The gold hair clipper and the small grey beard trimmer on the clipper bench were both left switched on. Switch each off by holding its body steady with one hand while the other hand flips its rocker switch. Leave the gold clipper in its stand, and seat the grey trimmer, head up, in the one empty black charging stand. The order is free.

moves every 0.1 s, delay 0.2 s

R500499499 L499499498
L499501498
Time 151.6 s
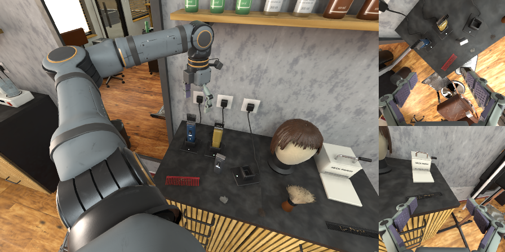C543 R644643257564533569577476441106e542629168 L506587368500600500558500418106e433540332

L500508498501500501500
L501520498502500501500
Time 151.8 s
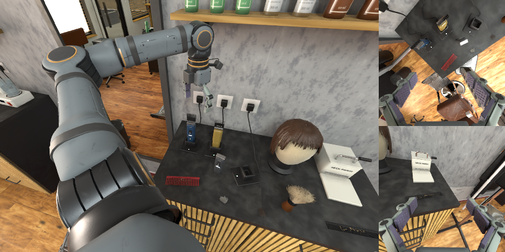C543 R644643257564533569577476441106e543629168 L506587368500600500557500418106e433540332

L503535497503499502500
L507549496505499502500e502548507
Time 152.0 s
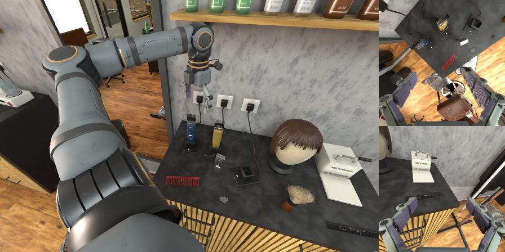C543 R644643257564533569577476441106e543629169 L506591368499600501558501418106e433541333

L511560493507498501500e506556507
L516566488508497500500e505568503
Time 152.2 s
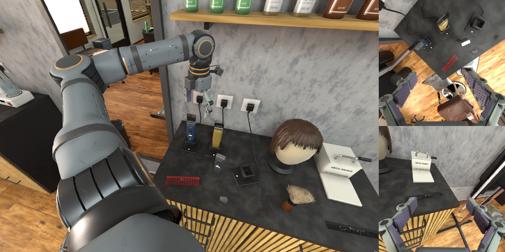C543 R644643257564533569577476441106e543629168 L507597368498600502558503419106e434548334

L521566483509495497500
L524561478510494495500
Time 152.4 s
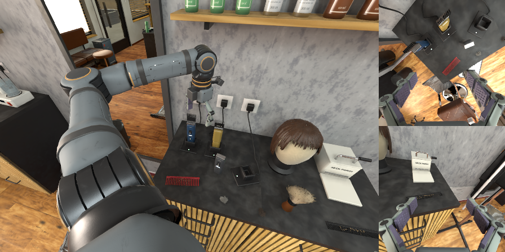C543 R644643257564533569577476441106e543629168 L510610366498600507559507420106e435558335

L526554476510493493500
L526544475510492491500
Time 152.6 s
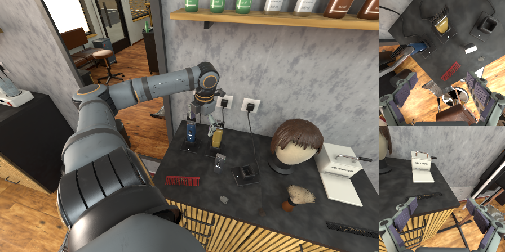C543 R644643257564533569577476441106e543629168 L514621363500599513562510423106e436571334

L524533476509492491500
L520523480507492491500
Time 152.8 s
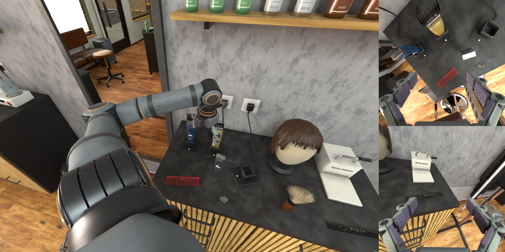C543 R644643257564533569577476441106e542629168 L518628359504598518566511426106e438583331

L514515484505494493500
L508508491
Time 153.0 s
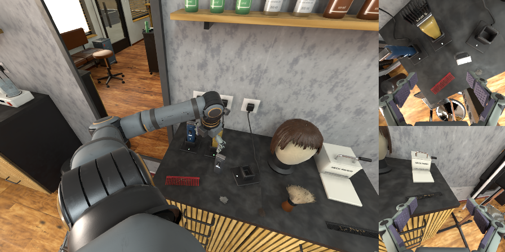C543 R644643257564533569577476441106e542629168 L522632356508597522570510430106e439591327

L503503495
hold
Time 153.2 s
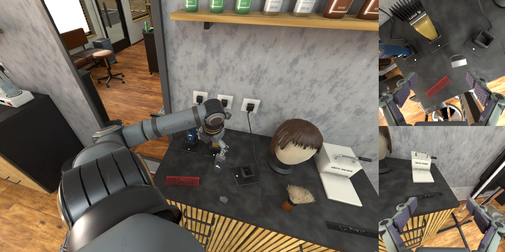C543 R644643257564533569577476441106e542629169 L523633355510597524572510431106e440595325

hold
hold
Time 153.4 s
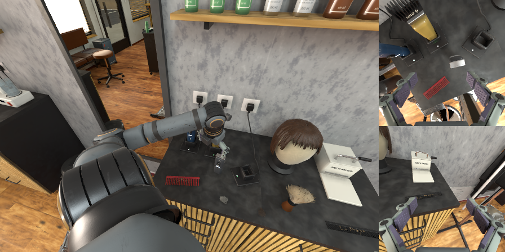C543 R644643257564533569577476441106e542629168 L523633355510597524572510431106e440596325

hold
R499499498 L499498498
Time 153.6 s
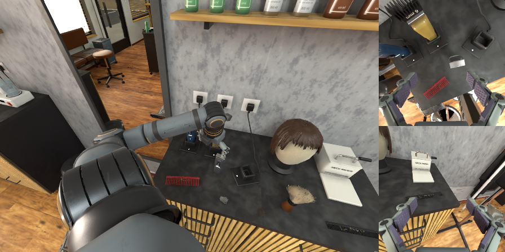C543 R644643257564533569577476441106e543629168 L523633355510597524572510431106e440596325

L498498497
hold
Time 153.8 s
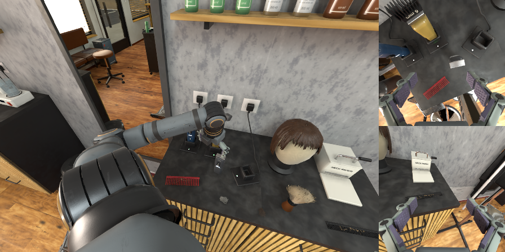C543 R644643257564533569577476441106e542629168 L523633354510597524572510431106e440596325

L498498498
hold
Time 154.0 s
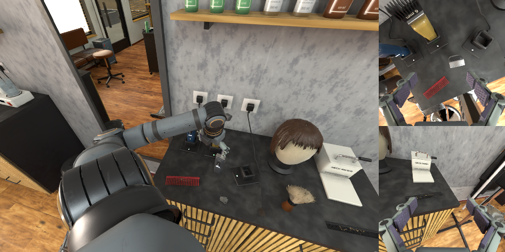C543 R644643257564533569577476441106e542629168 L523633354510597524572510431106e439595325

hold
hold
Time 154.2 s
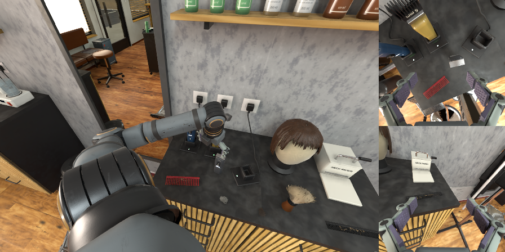C543 R644643257564533569577476441106e542629168 L523633354510597524572510431106e439595325

L503500494502496497474
L507501489503493494500
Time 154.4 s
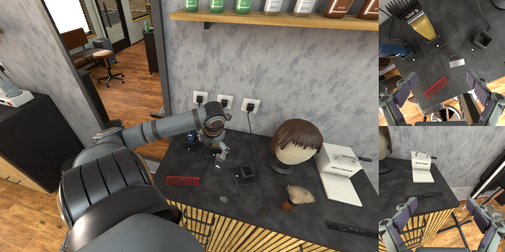C543 R644643257564533569577476441106e542629168 L523633354510597524572510431106e439595325

L513505481505488490500
L517507476507485487500
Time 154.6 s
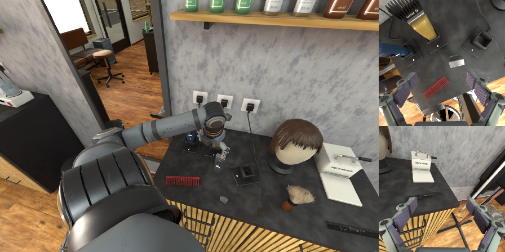C543 R644643257564533569577476441106e542629168 L524633353511596526574509433105e439596324

L517508477507484486500
L514507481506487488500
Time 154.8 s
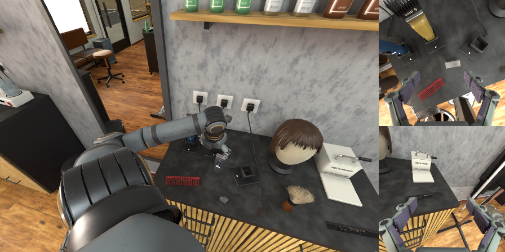C543 R644643257564533569577476441106e542629168 L527635350515594530579506439085e440601320

L508504488503491492500
hold
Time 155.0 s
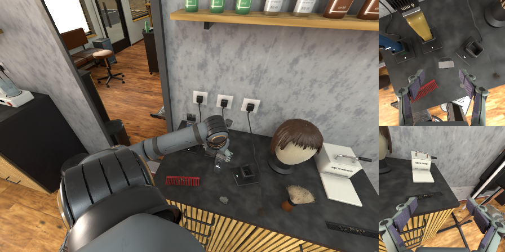C543 R644643257564533569577476441106e542629168 L529636347520592535585502447080e442609314

hold
hold
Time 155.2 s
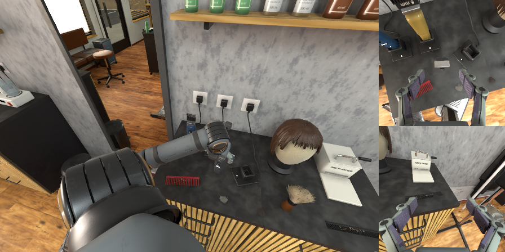C543 R644643257564533569577476441106e542629169 L530637345521591536587500450080e443612311

hold
L499499499
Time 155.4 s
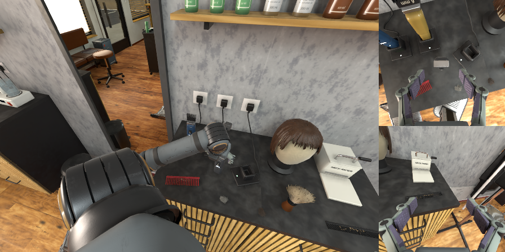C543 R644643257564533569577476441106e542629168 L530637345521591536587499450080e443612310

L500503500501501500500
L501510504
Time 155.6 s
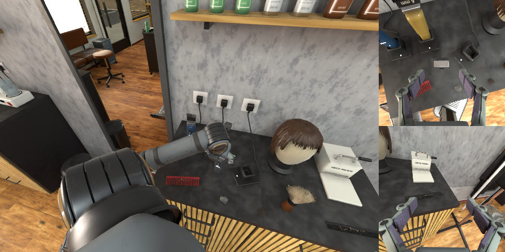C543 R644643257564533569577476441106e542629168 L530637345521591536587499450080e443612310

L503521508500502501500
L506532514500502501500
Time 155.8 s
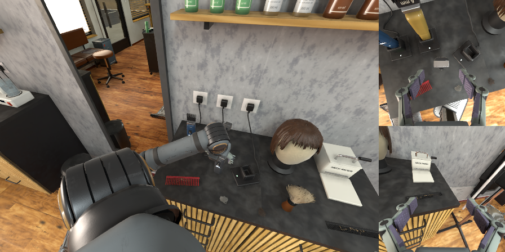C543 R644643257564533569577476441106e542629168 L531638346522590537586500449080e443612309

L508539516
L509541517
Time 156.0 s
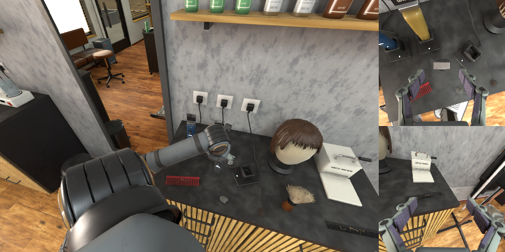C543 R644643257564533569577476441106e543629168 L531642348521591536586500449080e444615307

L508536514
L506527510
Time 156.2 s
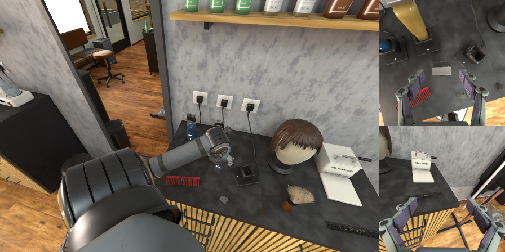C543 R644643257564533569577476441106e542629168 L533649351521591536585500448080e447618303

L503517506
L501509502
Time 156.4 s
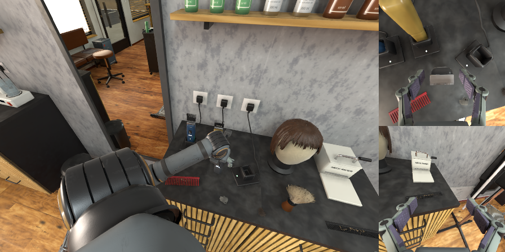C543 R644643257564533569577476441106e542629168 L534655353521591536585500448080e449620300

hold
hold
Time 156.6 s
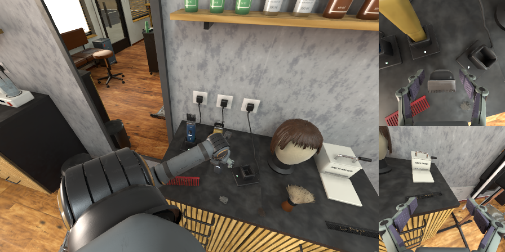C543 R644643257564533569577476441106e542629168 L535657354521591536585500448080e450621299

L499499499500500500460
L499499499500500500460
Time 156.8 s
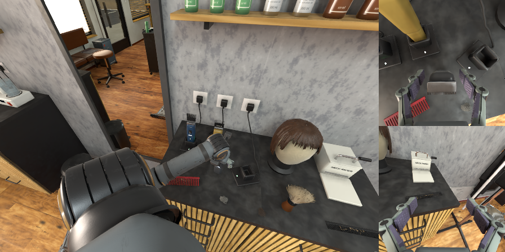C543 R644643257564533569577476441106e542629168 L535657354522591536585500448080e450621299

L499499499500500500460
L500499499500500500460
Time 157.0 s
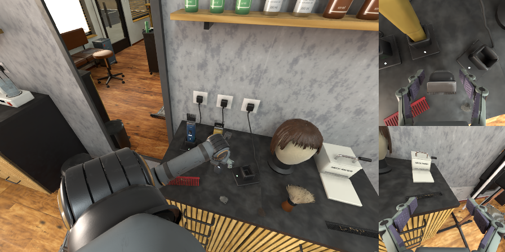C543 R644643257564533569577476441106e542629168 L535657354521591536585500448068e450621299

L500499499500500500460
L500499499500500500460
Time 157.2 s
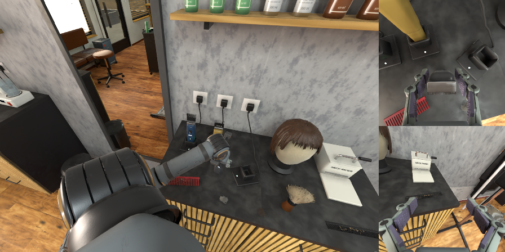C543 R644643257564533569577476441106e542629168 L535657354521591536585500448048e450621299

L499499500500500500490
L499499500500500500490
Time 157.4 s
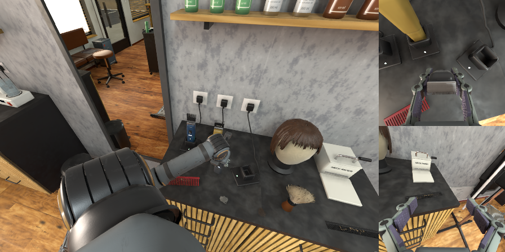C543 R644643257564533569577476441106e542629168 L535657354521591536585501448043e451621299

L499499500500500500490
hold
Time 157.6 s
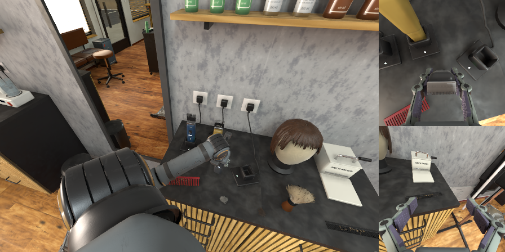C543 R644643257564533569577476441106e542629168 L535657354521591536585500448043e450621299

hold
hold
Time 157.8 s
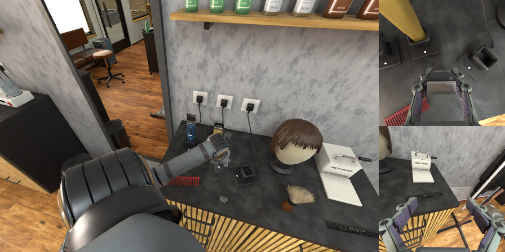C543 R644643257564533569577476441106e542629168 L535657354521591536585500448043e450621299

hold
hold
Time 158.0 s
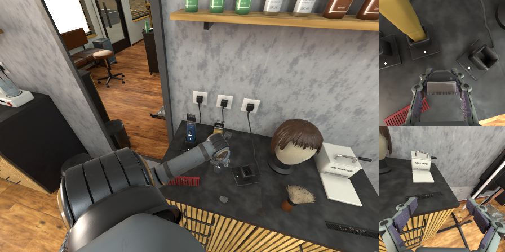C543 R644643257564533569577476441106e542629168 L535657354521591536585500448043e450621299

hold
L500499500
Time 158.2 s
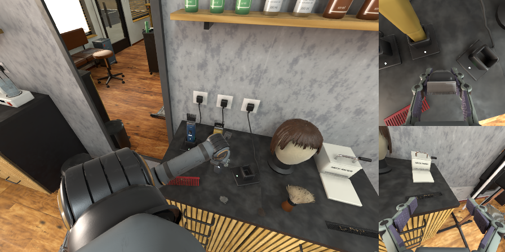C543 R644643257564533569577476441106e542629168 L535657354521591536585500448043e450621299

hold
hold
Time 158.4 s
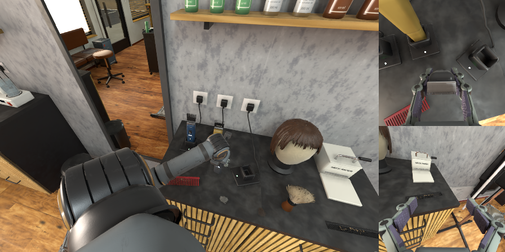C543 R644643257564533569577476441106e542629168 L535657354521591536585500448043e450621299

hold
R498496504500498502460 L500490499
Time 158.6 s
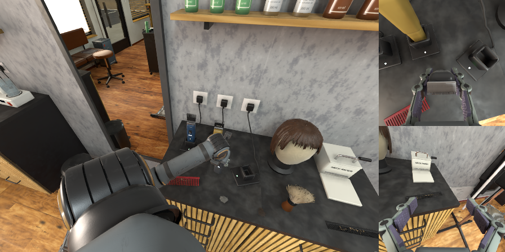C543 R644643257564533569577476441106e542629168 L535657354521591536585500448043e451621299

R495492509499496505460 L501480499500499499500
R490485518498492509460 L510465495495495496500
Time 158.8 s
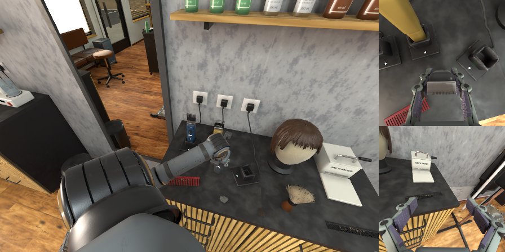C543 R644643258563533570577476441103e543629168 L535656354521591536586500448043e451621299

R486480524497488512460 L521457491489490493500
R483475529497486515460 L534453486483486490500
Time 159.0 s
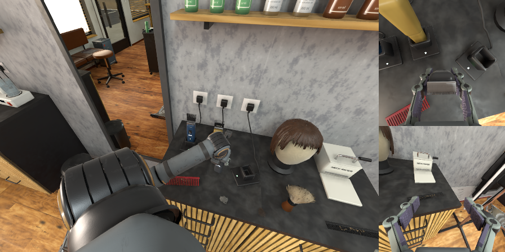C543 R642641261559537572581480445079e544629170 L536651353522591534587497450043e451620301

R482473532496484517460 L543455483479483489500
R481471533496483518460 L550459480477481487500
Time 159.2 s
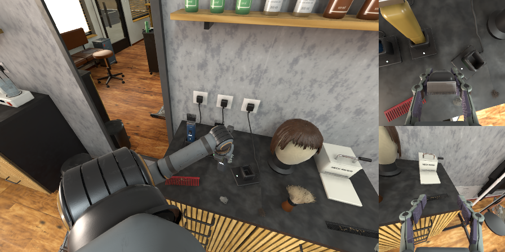C543 R640637266550543575586485452050e547629173 L542644351525593527590488458043e457620304

R481471533496483517460 L555462479477480487500
R480470532496483517472 L558465478477480486500
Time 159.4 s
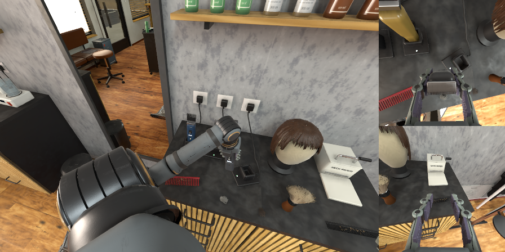C543 R637634270541548578590491458028e551628178 L548639349527594520592480467043e466621306

R479470531496483517500 L559466477476481487500
R478470531496483518500 L560467475476481487500
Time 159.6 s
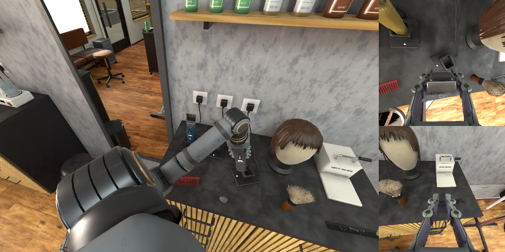C543 R634629275529553580594499466000e556627183 L557634346532594511594470481043e476621305

R478470531496483518500 L561468473476482489500
R477469531495483518500 L561470471476482491500
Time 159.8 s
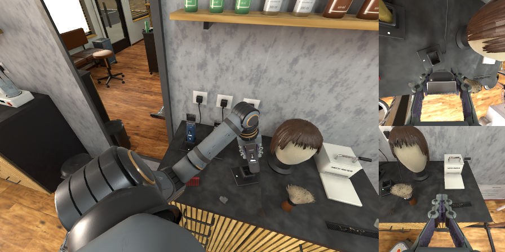C543 R631625280517557581596507475000e561624190 L566629342538592502592462496043e486620305

R477469530495483518500 L561472468477482493500
R477469530495483518500 L560475465477483496500
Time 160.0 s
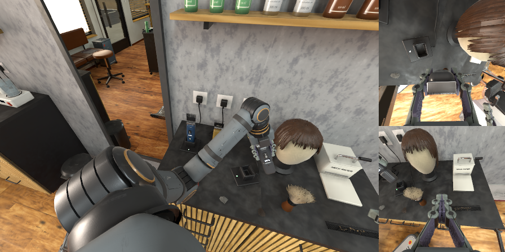C543 R628620286503560580597517483000e565621197 L576624338543590494590458511043e495617303

R477469529495483517500 L559478463478484498500
R477470529495483517500 L557482462479485501500
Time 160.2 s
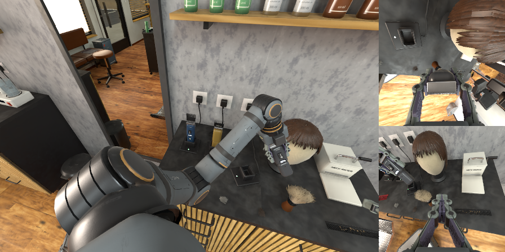C543 R624616290490562578596526492000e570616204 L586620333546588487587458525043e504615301

R476470529495484517500 L554486463480486502500
R476472528495484517500 L545490469484488502500
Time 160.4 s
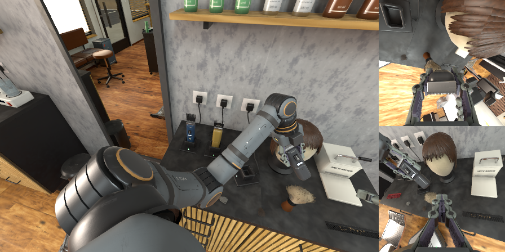C543 R620611295477562575594535500000e573611210 L596617327547586480585462537043e512611298

R478474526495486516500 L533493476488491501500
R481479521496488513500 L519495485493494500500
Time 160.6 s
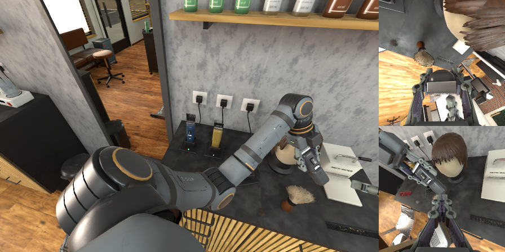C543 R617607300464562570590544507000e576605216 L604615321547585475582468547043e518607295

R485484516497491509500 L508497493496497500500
L501498497
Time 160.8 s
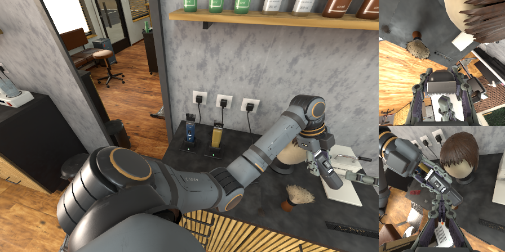C543 R613602305452560564584553513000e579598221 L609615318548584472580471552043e520605294

R494495503
R497498500500499501500
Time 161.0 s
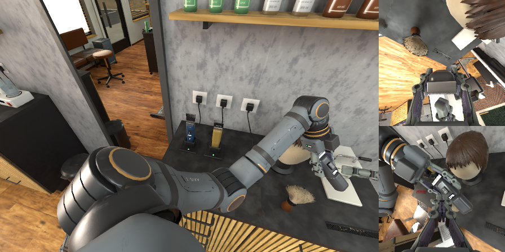C543 R612601307448559562582555515000e580595223 L609615317548583472580472553043e521605293

hold
hold
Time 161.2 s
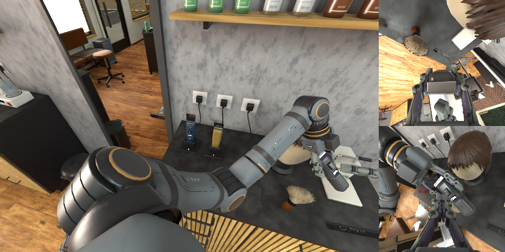C543 R611601307448559562582555516000e580594223 L609615317548583472580472553043e521605294

hold
hold
